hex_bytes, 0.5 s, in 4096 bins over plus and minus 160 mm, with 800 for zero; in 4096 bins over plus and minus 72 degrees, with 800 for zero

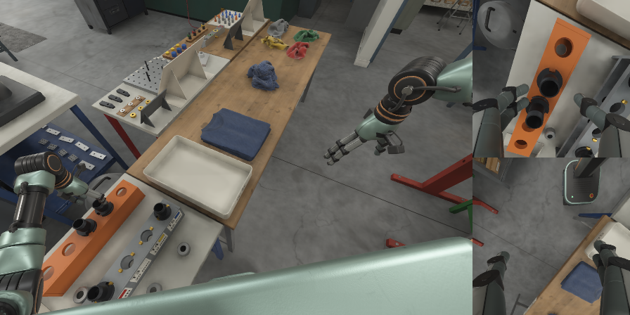R 336 454 326, 0 100 0, -99 0 -16, 126, tips 0 -75 146, 12 74 147, -12 74 147. L -530 685 285, 1 100 0, 99 -1 -11, 69, tips 0 44 145, 12 -42 147, -12 -42 146. Base. Camera 875, 0 82 57, 100 0 0

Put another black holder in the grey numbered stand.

80080080080080080000080080080080080080080080080080680582D80880880F722800800800800800800800800800800800800
